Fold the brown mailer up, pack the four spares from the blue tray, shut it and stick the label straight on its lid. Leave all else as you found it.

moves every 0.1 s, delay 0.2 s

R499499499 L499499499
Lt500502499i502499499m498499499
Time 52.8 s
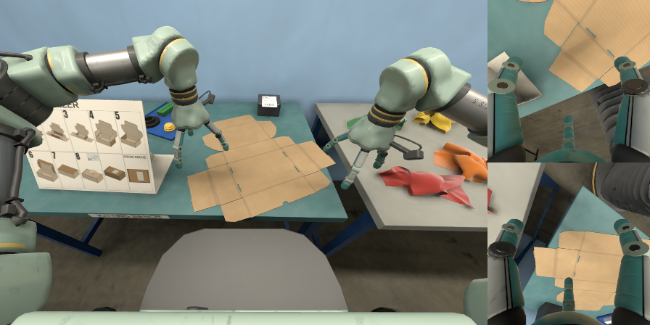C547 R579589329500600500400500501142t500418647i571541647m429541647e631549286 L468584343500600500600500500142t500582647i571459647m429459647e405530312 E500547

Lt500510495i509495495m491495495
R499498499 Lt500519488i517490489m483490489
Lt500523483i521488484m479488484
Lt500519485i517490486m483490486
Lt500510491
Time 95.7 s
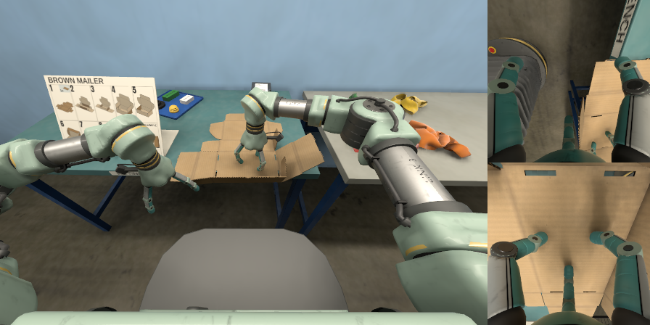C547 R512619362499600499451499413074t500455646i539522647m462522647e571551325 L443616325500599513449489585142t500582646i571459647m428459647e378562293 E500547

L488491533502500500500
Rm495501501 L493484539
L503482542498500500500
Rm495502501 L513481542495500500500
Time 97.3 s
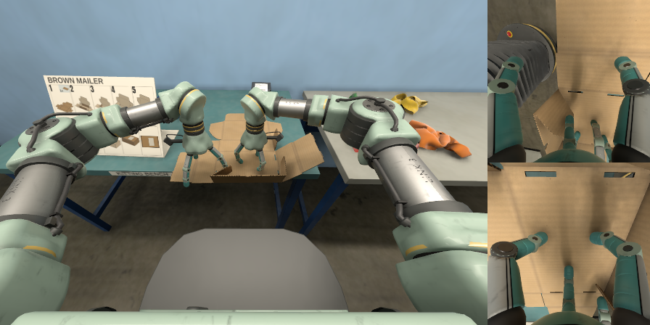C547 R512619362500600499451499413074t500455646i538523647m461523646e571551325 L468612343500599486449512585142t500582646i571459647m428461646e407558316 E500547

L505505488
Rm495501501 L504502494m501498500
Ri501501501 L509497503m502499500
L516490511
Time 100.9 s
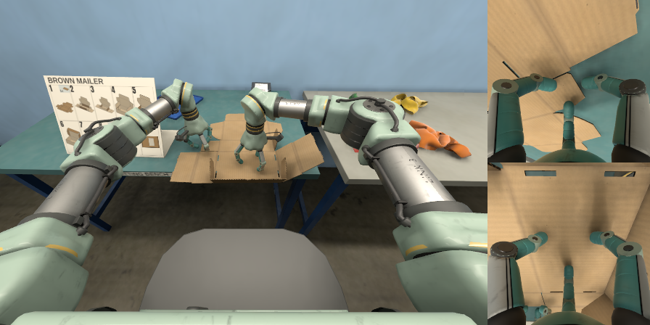C547 R512619362499600499451499413074t500455646i539522647m461522647e571551325 L459621386514599500401514498044t500532636i525486632m476486632e422566321 E500547

Rm493502501 L511503499500500499500t500490497i485508492m514509492
L509500499500500494500t500501501i501499500m498499500
L505498499500500488500t500502500i506496503
L504494499500500484500t500503501
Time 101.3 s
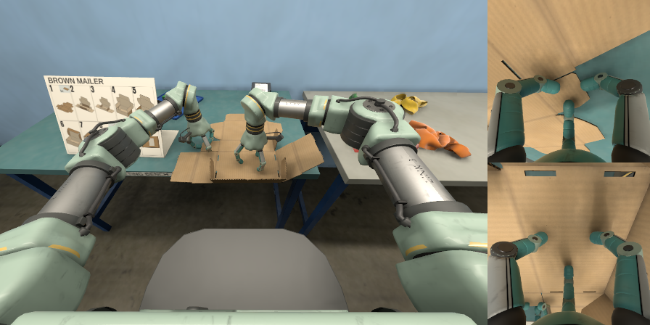C547 R512619362499600499451499413074t500455646i539522647m461522647e571551325 L461622386514599501401514498029t500528632i517490628m483491628e423567322 E500547

Ri502502501 L502491499500500482500t500501500
Rm492502501 L503485499500500481500t500499500
L504478499500500479500
L506471499500500478500t500496499m500500501
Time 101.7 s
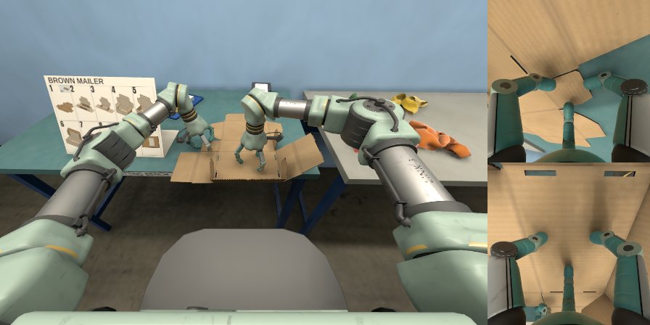C547 R512619362499600499451499413074t500455646i539522646m461522646e571551325 L462620386531595501405531498046t500534634i526485632m474485632e419570320 E500547

L509467499501501477500t500494498
Rm492503501 L514467499501501476500t500493498
Rm491503501 L519468499501501477500t500492498
L526472499500501481500t500493499
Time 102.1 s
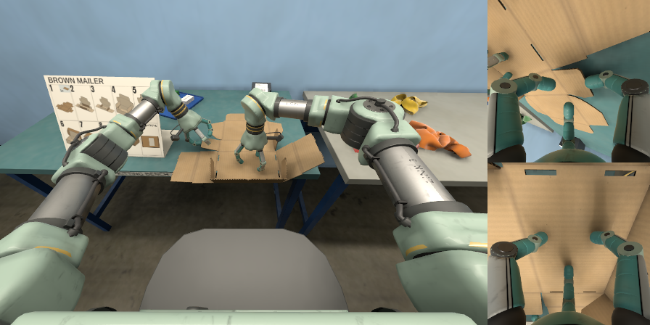C547 R512619362500600499451499413074t500455646i540522646m462522646e571551325 L464611386552585501415552498046t500534633i526485633m474485633e415570318 E500547

L532478499500500486500t500495500
L538486499500500495500t500499502
L543494499500500503500e528501511
L547503500499500512500t500504505
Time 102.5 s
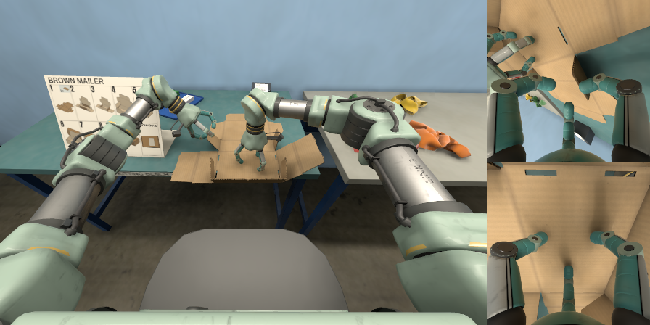C547 R512619362500600499451499413074t500455646i539523646m461522646e571551325 L472603386565576501424565498040t500524629i526485633m474485633e416571319 E500547

Ri502502502m492503502 L549510500499500517500t500506504
Rt500500501 L548513500500500520500t500504502
L544519499500500522500t500504501
Ri502501502 L539526500500500522500
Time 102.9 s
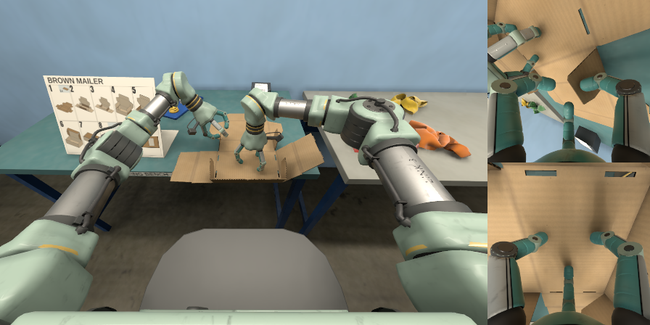C547 R512619362499600499451499413074t500455646i539523646m461523646e571551325 L486605386553585500415553498043t500529633i526485633m474485633e427569322 E500547

L532530500500500522500
L524530500500500520500
L517528499500500517500
Ri503501501 L510521499500500512500t500500499
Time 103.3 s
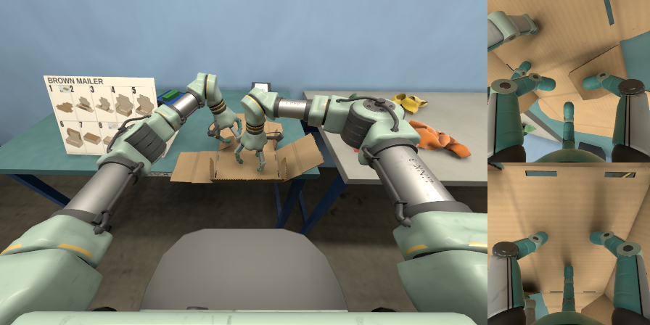C547 R512619362500600499451499413074t500455647i539523647m461523647e571551325 L496614386532595500405532498045t500531634i526485633m474485633e443566325 E500547

Rt500500499 L505512499500500508500
L498494499t500500499
Rm492503501 L493477499
Ri503501501 L483461499500500502500t500499501
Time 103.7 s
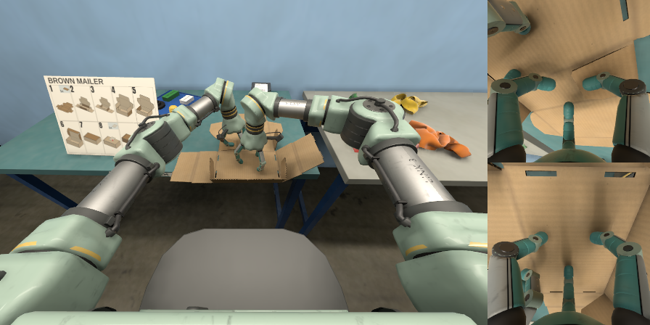C547 R512619362499600500451499413074t500455646i539523647m461522647e571551325 L498619387521598500402521498045t500531632i526485633m474485633e451565326 E500547

Rt500500501 L473450499500500503500
L464447498500500505500
L459450498500500506500
L467464498
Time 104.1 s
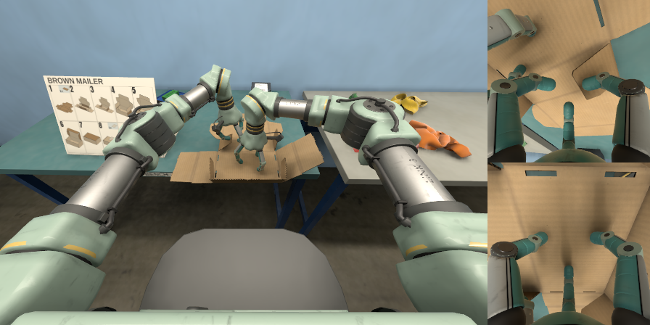C547 R512619362499600499451499413074t500455647i539523646m461523647e571551325 L492606386518598500402518498044t500530633i526485633m474485633e445557326 E500547

L480479498
hold
Ri503500502
hold
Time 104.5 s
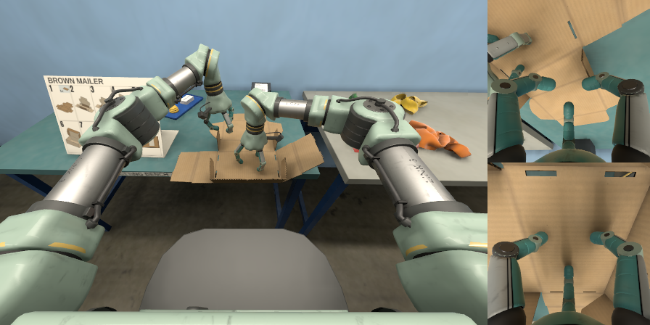C547 R512619362499600500451499413074t500455647i539523646m461523647e571551325 L483597386514599500401514498044t500530633i526485633m474485633e440550326 E500547

Rt500499499
Ri503500501
L496500498
Rm492503500 L479502491500500497500
L459504481500500494500
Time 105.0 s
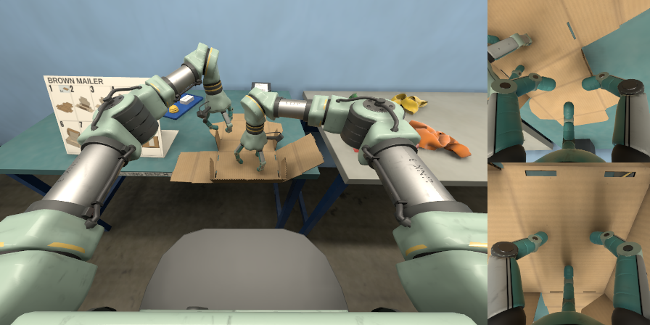C547 R512619362500600499451499413075t500455646i539523647m461522647e571551325 L483597386514599500401514498044t500530633i526485633m474485633e440550326 E500547

L444506471500500492500
Rt500501501i504500502m494502501 L438508462500501490500
L441509454500501490500e418531467
L445510449500501490500e423532461
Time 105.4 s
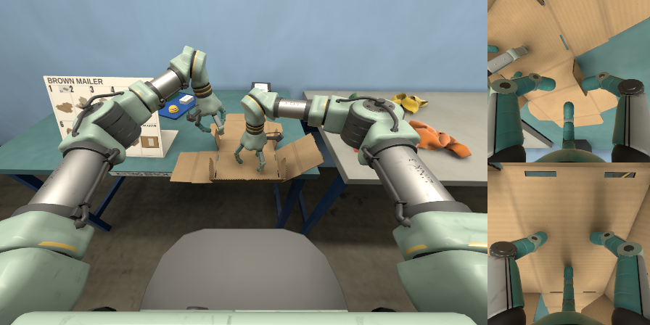C547 R512619362500600499451499413075t500454646i539523646m460523646e571551325 L472598381520598500402520498044t500530633i526485633m474485633e419556321 E500547

L448510446500501490500e429533455
Rm495502501 L450511445499500491500
L452512446499500491500
Rt500501500 L455515448499500491500
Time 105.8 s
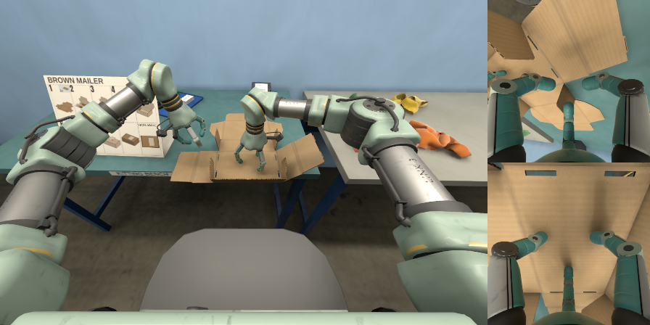C547 R512619362500600500451500413076t500455647i539523647m460523646e571551325 L455602365530595501405530499044t500530633i526485633m474485633e395566308 E500547

Rm496502502 L463522457499501493500
L472529467499501495500
L483532480500501497500
L491532489500500497500
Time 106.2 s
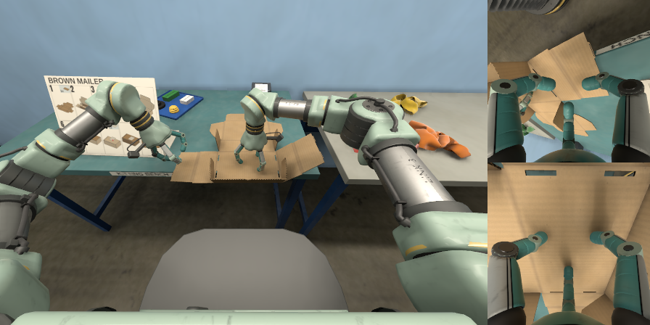C547 R512619362500600500451500413075t500455647i540522647m460523647e571551325 L441607351539592501408539499044t500530633i526485633m474485633e380573293 E500547

Rm496502501 L496532495500500493500
Ri502501501 L499532497500500489500
L503528499500500486500
L507521499500500486500
